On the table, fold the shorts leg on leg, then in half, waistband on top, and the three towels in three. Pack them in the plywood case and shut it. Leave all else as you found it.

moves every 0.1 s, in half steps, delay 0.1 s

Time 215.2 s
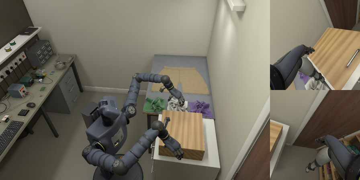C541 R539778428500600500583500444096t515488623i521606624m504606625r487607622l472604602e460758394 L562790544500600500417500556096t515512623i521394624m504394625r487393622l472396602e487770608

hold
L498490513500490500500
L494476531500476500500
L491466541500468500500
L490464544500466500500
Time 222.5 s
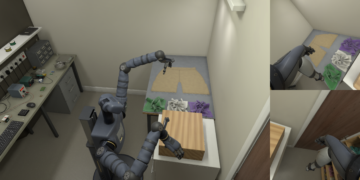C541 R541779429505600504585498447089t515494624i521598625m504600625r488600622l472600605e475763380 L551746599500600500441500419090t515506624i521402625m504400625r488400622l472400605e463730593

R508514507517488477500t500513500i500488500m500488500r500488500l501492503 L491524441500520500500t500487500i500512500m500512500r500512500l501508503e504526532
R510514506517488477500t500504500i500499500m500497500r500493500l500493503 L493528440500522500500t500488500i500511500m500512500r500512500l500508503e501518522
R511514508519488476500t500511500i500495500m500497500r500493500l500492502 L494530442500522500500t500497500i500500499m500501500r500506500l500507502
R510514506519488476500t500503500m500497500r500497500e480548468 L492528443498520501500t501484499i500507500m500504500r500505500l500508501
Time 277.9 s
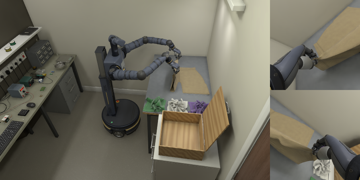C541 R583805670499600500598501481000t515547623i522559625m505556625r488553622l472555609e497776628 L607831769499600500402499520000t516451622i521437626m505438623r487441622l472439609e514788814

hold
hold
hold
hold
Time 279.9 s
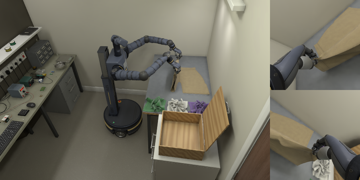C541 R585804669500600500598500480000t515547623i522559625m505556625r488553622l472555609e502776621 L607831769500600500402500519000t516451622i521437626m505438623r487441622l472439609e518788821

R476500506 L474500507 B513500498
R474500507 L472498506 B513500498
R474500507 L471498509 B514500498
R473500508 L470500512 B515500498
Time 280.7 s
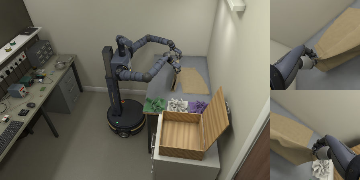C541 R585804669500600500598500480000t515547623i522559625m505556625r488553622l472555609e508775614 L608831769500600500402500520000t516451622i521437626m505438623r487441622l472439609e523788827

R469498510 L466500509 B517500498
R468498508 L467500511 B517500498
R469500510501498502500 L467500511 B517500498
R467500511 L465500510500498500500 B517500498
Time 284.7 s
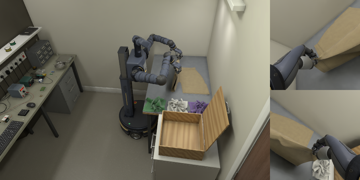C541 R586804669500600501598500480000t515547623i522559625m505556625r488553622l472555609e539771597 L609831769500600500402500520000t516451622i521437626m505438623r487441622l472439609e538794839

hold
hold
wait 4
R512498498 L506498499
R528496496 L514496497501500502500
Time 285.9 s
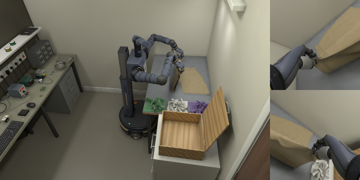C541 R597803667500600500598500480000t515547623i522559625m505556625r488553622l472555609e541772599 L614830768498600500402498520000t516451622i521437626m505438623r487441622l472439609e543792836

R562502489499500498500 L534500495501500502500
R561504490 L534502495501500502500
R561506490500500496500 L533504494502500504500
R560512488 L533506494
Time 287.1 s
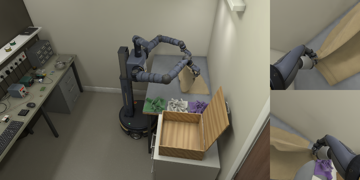C541 R634813661502600499598498480000t515547623i522559625m505556625r488553622l472555609e552780610 L635835765491600502402491520000t516451622i521437626m505438623r487441622l472439609e559792826

R547538490 L528522496502500504500e518498483
R545540491 L527522495e523500479
R544542492499500498500 L525526496502500504500e521504480
R542544493 L523524497e516508484
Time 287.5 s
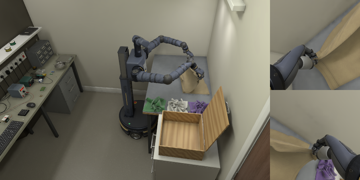C541 R644821659503600500598497480000t515547623i522559625m505556625r488553622l472555609e555784614 L641840764488599502403488520000t516451622i521437626m505438623r487441622l472439609e563792822

R539546492 L522526495501500502500
R536550492 L521528497499500503500
R535552493501500497500 L519530497500500504500
R531552494 L519530497
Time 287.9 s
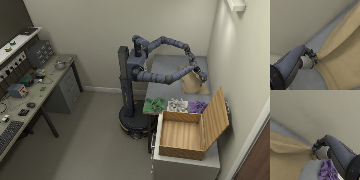C541 R654833658503600499598497480000t515547623i522559625m505556625r488553622l472555609e560791621 L647847763486599503403485520000t516451622i521437626m505438623r487441622l472439609e568794817

R527554495499500498500 L517530498501500502500
R523552497 L513530500501498502500
R519544497499500498500 L511526499501498502500
R512532498 L508518498501500502500
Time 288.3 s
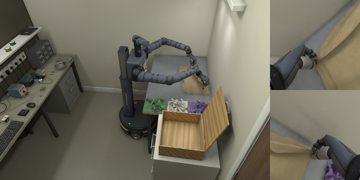C541 R659843657504600499598496481000t515547623i522559625m505556625r488553622l472555609e561796625 L650853763484599503403484519000t516451622i521437626m505438623r487441622l472439609e570796815

R505518497 L502510499
hold
hold
hold
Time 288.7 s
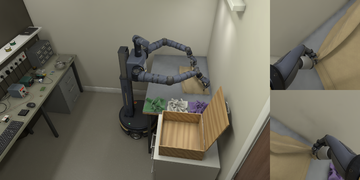C541 R661848657505600499598495481000t515547623i522559625m505556625r488553622l472555609e562798627 L651856762483598503403483519000t516451622i521437626m505438623r487441622l472439609e571797814

hold
hold
hold
R502506499 L502502499
R504518498 L504508500499500503500
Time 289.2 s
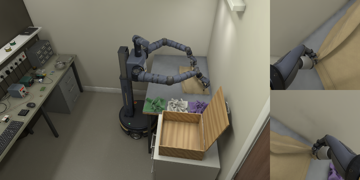C541 R661848656505600499598495481000t515547623i522559625m505556625r488553622l472555609e562798627 L651856762483599503403483519000t516451622i521437626m505438623r487441622l472439609e571797814

R508532498 L504514500501500506500
R511538499 L506518499501500506500
R511540499 L506520499501500506500
R511540499 L507520501503500505500
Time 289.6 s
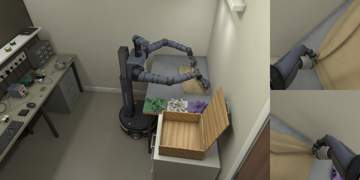C541 R663855656504600499598495481000t515547623i522559625m505556625r488553622l472555609e562801629 L652859762479598504404479519000t516451622i521437626m505438623r487441622l472439609e573798812

R508534498 L506516499502500504500
R506524499 L504510500500500504500
L502504499
hold
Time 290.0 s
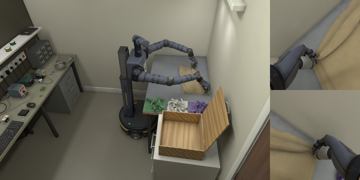C541 R665861656504600499598495481000t515547623i522559625m505556625r488553622l472555609e563805633 L653862762476597504405475519000t516451622i521437626m505438623r487441622l472439609e575799808

L498500501
hold
R500500500t506532480
Rt504523487i499488495m500493496r499503500l499503500 Lt503480488i499517493m500502499r500498500l500498500
Rt502500498i499499499m500503499r499509500l499510501 Lt500503498i499505498m499497501r500494500l500493500
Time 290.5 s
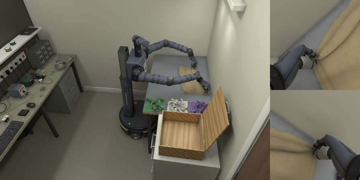C541 R665861656505600499598495481000t515547623i522559625m505556625r488553622l472555609e563805633 L653862762476597504405476519000t516451622i521437626m505438623r487441622l472439609e575799809

Rt501481501i499508500m500511500r500510500l500513500 Lt499522502i500495500m499493502r500491500l500490500
Rt500477502i499510501m500512501r500513500l500510500 Lt499525502i500493500m500493502r500492500
Rt500479502i500510501m500510501l501508499 Lt500522502i500492500m500496501
Rt500491500i500504500m500504500 Lt500508500i500497500
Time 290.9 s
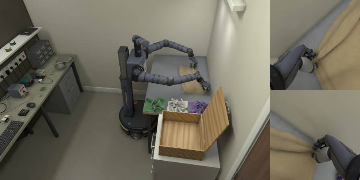C541 R665861656505600499598495481024t515529624i521567625m504567625r487566622l472568609e563805633 L653862762476597505405476519025t515472624i521432625m504431625r487432622l473429609e575799809

Rt500498500l500502500 Lt500501500
Rt500501500i500499500m500499500
hold
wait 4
R498502501500500496500t500501500r500494500l500495500 L500500500500500496500
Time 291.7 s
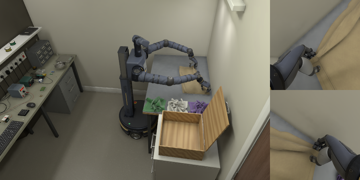C541 R665861656505600499598495481029t515525624i521569625m504569625r487569622l472571609e563805633 L653862762476597505405476519030t515476624i521431625m504431625r487431622l472429609e575799809

R495502503498500492500t500509498i500496499m500497499 L497502499499500489500
R492504502496500489500t500503500i500498500m500497500r500498500l500498500 L497504499498500483500
R493504504496500484500t500507498i500497499m500498499r500498500l500498500 L497504499496500480500
R492506502497500481500t501516495i500492498m500495498l500497500 L497506499495500478500
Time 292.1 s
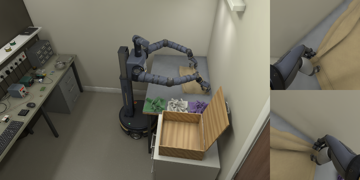C541 R664862657510599498598490481021t515530623i521566625m504567625r487564622l472567609e562805629 L653862762483598504403483519030t515476624i521431625m504431625r487431622l472429609e573800811

R493506504498500483500t500501500i500499500m500499500r500497500 L497506499495500478500
R495504503498500483500t501505499i500497500m500498500 L499502498496500480500
R496502502498500483500t499489504i500504502m500502502r500504500l500504500 L501502497496500480500
R499502503497500481500m500502501 L503502496495500478500
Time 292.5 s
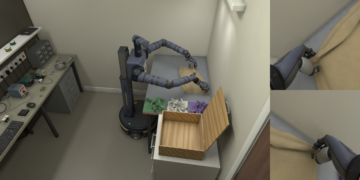C541 R663863657525597495595475481011t516537622i521562624m504564624r487562622l472564609e559807622 L654863762501600500402501519030t515476624i521431625m504431625r487431622l472429609e567802818

R501502502497500481500t499492502 L504500495495500478500
R505500502497500481500 L509498495495500478500
R509498500496500480500 L514498492495500478500
R512500498496500480500 L520498491496500480500
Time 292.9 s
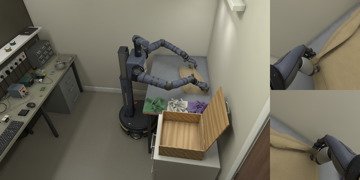C541 R665862657538592493590461482023t515528624i521565626m504566625r487567622l472568609e558810621 L656863760518598496404518519030t515476624i521431625m504431625r487431622l472429609e565804820

R515502499496500480500e503500505 L522498490496500480500
R515502508497500481500e517458523 L524498489496500480500e501510497
R514498501496500484500e525426541 L523498492498500483500e504508495
R514496497497500486500e521426548 L525496491498500488500
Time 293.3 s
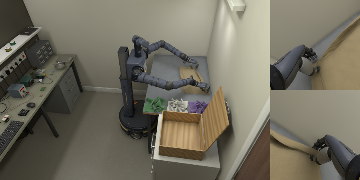C541 R668863658550586490584449483023t515528624i521565626m504566625r487567622l472568609e560808623 L660863758531595494407531519030t515476624i521431625m504431625r487431622l472429609e565807820

R514498492498500488500e518444554 L526500488497500490500e506506490
R514500492498502488500e515460558 L528498489498500492500e512512484
R515496494498502488500e513472557 L528500489499500494500
R512494498497502490500e510488543 L523500492499500494500t500499500
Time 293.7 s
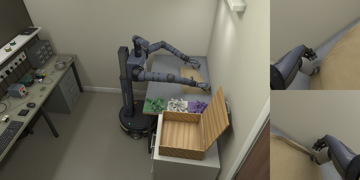C541 R671862657559580489579440485023t515528624i521565626m504566625r487567622l472568609e564795634 L666862756538592492410539518030t515476624i521431625m504431625r487431622l472429609e567809817

R509494500499502494500e504500520 L518498495499500494500
Re503506505
hold
hold
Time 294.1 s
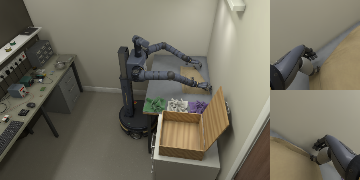C541 R673861657563577487575436484023t515528624i521565626m504566625r487567622l472568609e565794640 L670862755541591492411542518030t515475624i521431625m504431625r487431622l472429609e569810815

hold
R500498500 L500496500t500502500i500499500m500499500r500499500l500498500
R499484498500498504500 L498482501501500502500t500509500i500492500m500491500r500491500l500492500
R499464498501498511500e493470479 L495466503l500492500
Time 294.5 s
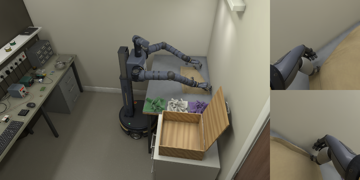C541 R673861657562577487575436484023t515528624i521565626m504566625r487567622l472568609e565794639 L670862755541591492411542518030t515476624i521431625m504431625r487430622l473428609e569810815

R497442499504500516500e489460467 L489448506500500504500m500494500
R494432501504500520500e485450467 L485438506501500506500l500498500
R488432502503500519500e487452473 L481438508501500506500
R481442503503500514500e486458474 L480446509501500506500
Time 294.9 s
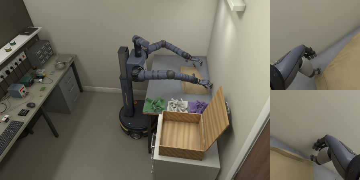C541 R672849657552585489583447483023t515528624i521565626m504566625r487567622l472568609e562783633 L668850756538592492410539518046t515484624i521423625m504422625r487422622l473420609e567803818

R479446503501500511500e483466468 L479450511501500506500
R473446501501500511500e482474462 L476452511502500508500
R467448502503500510500e479478457 L473454510502500508500
R460448501503500510500e477470462 L472454511501500506500
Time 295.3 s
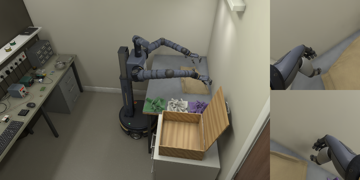C541 R667839657545589490587454483023t515528624i521565626m504566625r487567622l472568609e559778627 L664841758534594493408535518046t515484624i521423625m504422625r487422622l473420609e565798821

R454452502501498511500e474460469 L468454513501500506500
R450452504501498511500 L466456514501500506500
R443454504504500511500 L466458512501500506500
R437458505504502511500 L464462513501500506500
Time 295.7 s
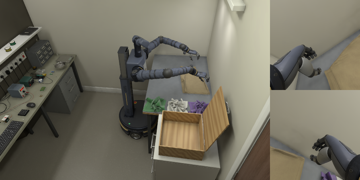C541 R658828658539592492590460483023t515528624i521565626m504566625r487567622l472568609e554770620 L657831761530595494407531519046t515484624i521423625m504422625r487422622l473420609e561794824

R431460503501500511500 L459464513501500506500
R425464504501500511500 L458466514501500506500
R421466505502500512500 L456470515501500506500
R416470505502500512500 L454472516501500506500
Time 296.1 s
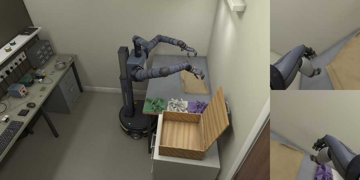C541 R640819659531595494593469481023t515528624i521565626m504566625r487567622l472568609e544759612 L647822764525597495405526519046t515484624i521423625m504422625r487422622l473420609e555791829

R409474504502500512500e452462471 L450478518502500508500
R403478505501500511500e451464472 L448480517502500508500
R398482505501500511500e448470471 L446484518501500506500
R398488505502500512500e451476472 L448490517501500506500
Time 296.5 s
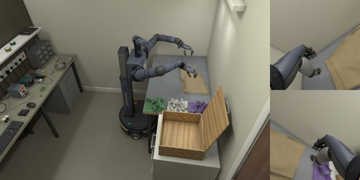C541 R620813660523597495595476481023t515528624i521565626m504566625r487567622l472568609e533751605 L636818768520598496404521519046t515484624i521423625m504422625r487422622l473420609e548791834

R414492506503500510500e458484477 L456494515
R437496505501500506500e471490484 L467498511502500504500
R466500500e485494492 L482500505
hold
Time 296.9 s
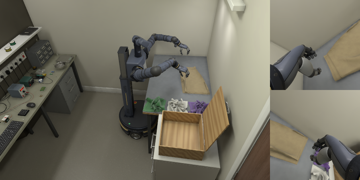C541 R604812661518598496596481481023t515528624i521565626m504566625r487567622l472568609e527749602 L627817771518598497404518519046t515484624i521423625m504422625r487422622l473420609e543792837

hold
R502502499501500502500
hold
hold
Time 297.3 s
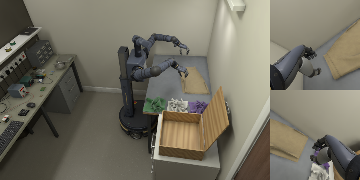C541 R602812661517598496597482481023t515528624i521565626m504566625r487567622l472568609e526749601 L627817771517598497403518519046t515484624i521423625m504422625r487422622l473420609e543791837

L499500498498500501500
L498502496497502504500
L496504493496502505500
L493504488491504505500
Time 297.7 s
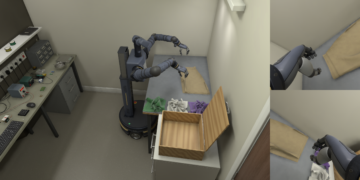C541 R602812661517598497597482481023t515528624i521565626m504566625r487567622l472568609e526749601 L626817770516599495403516520046t515484624i521423625m504422625r487422622l473420609e543791837

L490504482486504508500
L489504479483504511500
L488506474482506512500
L486504471477508512500
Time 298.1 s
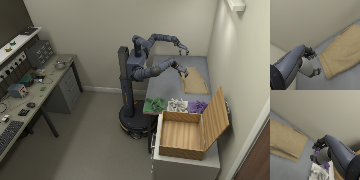C541 R602812661517598497597482481023t515528624i521565626m504566625r487567622l472568609e526749601 L624818765508598483403511522046t515484624i521423625m504422625r487422622l473420609e543792837

L483500468474508514500
L482496467470506516500
L482492462467506518500
L482486462462506518500
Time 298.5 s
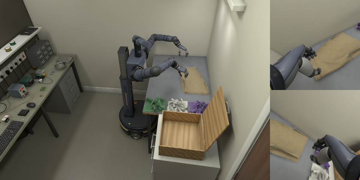C541 R602812661517598497597482481023t515528624i521565626m504566625r487567622l472568609e526749601 L620818758497593465403506524046t515484624i521423625m504422625r487422622l473420609e542793837

L484478463458504518500
L487470464456502519500
L488462466452500521500
L493454470451498522500
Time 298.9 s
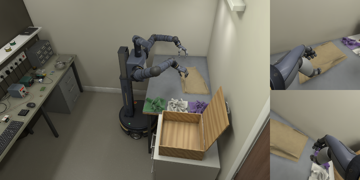C541 R602812661517598497597482481023t515528624i521565626m504566625r487567622l472568609e526749601 L616810747482573434403500526046t515484624i521423625m504422625r487422622l473420609e542794837

L500448475448496521500
L508440485443494522500
L515434494443490524500
L524432503443488524500e496502500
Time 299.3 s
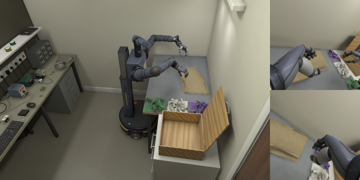C541 R602812661517598497597482481023t515528624i521565626m504566625r487567622l472568609e526749601 L617798743477542412403495523046t515484624i521423625m504422625r487422622l473420609e541795838

L533430514441484525500e494502501
L542432527440480528500e492504502
L550436541440478528500e495506503
L556440554441474530500e495504503
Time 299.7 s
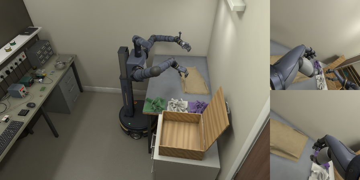C541 R602812661517598497597482481023t515528624i521565626m504566625r487567622l472568609e526749601 L626780748487491401403483514046t515484624i521423625m504422625r487422622l473420609e540796838

L555452552440472537500e493504504
L543468529439472547500e495504503
L536490512435472560500e497502504
L542514514428470578500
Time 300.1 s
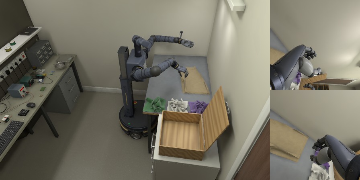C541 R603812661517598497597482481023t515528624i521565626m504566625r487567622l472568609e526749601 L638771756519449416411455508046t515484624i521423625m504422625r487422622l473420609e539797839

L545544521427470588500
L537572523430470593500
L522602520436468596500
L500622513445468596500
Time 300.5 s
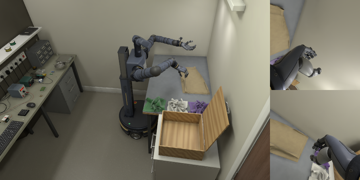C541 R603812661517598497597482481023t515528624i521565626m504566625r487567622l472568609e526748601 L648786763573446458454416527047t515484624i521423625m504422625r487422622l473420609e540796838

L476634506452466597500
L478622519456462590500
L500592541457456580500
R501500502 L512568551458454573500e524506489
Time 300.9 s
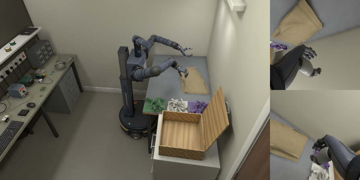C541 R602812661517598497597482481023t515528624i521565626m504566625r487567622l472568609e526748601 L646811767599491490497413549047t515484624i521423625m504422625r487422622l473420609e541796838

L503558544458456569500e524508489
L489552531458462566500e522508490
L478542519461466562500e520504491
L469534506464470560500e519506489
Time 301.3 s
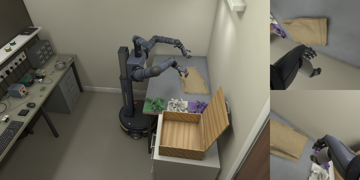C541 R603812661517598497597482481023t515528624i521565626m504566625r487567622l472568609e526749601 L645825777590541515516437576047t515484624i521423625m504422625r487422622l473420609e546797835

L464526497467474557500e517506486
L464516492470478553500e515506490
L464508488472482549500e515506490
L463502486476486545500e515508490
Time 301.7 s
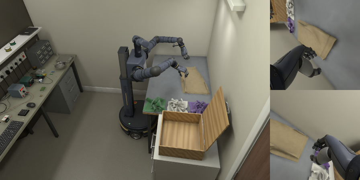C541 R603812661517598497597482481023t515528624i521565626m504566625r487567622l472568609e526749601 L636832776562577514521466592047t515484624i521423625m504422625r487422622l473420609e550798833

L465498485479490541500e513508491
L470494487481492536500e511508492
L473492488482494530500
L476490490485496526500
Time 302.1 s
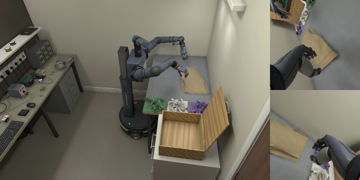C541 R603812661517598497597482481023t515528624i521565626m504566625r487567622l472568609e526749601 L628831772536593504521488597047t515484624i521423625m504422625r487422622l473420609e553800831

L480490493489496522500
L485490494491498516500
L491492496494498510500
L495496498497498506500
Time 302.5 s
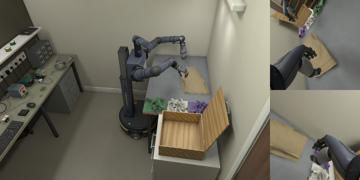C541 R603812661517598497597482481023t515528624i521565626m504566625r487567622l472568609e526749601 L623829770522598496519499598047t515484624i521423625m504422625r487422622l473420609e554800830

L496500497499500503500
hold
L500500500
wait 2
R498502501501500502500 L500500500
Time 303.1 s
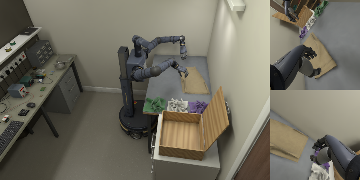C541 R603812661517598497597482481023t515528624i521565626m504566625r487567622l472568609e526749601 L623829770520598496519500598047t515484624i521423625m504422625r487422622l473420609e554800830

R496504505505500504500
R492510511510502506500
R490514519516502509500e501504497
R485518526523502513500e501506497
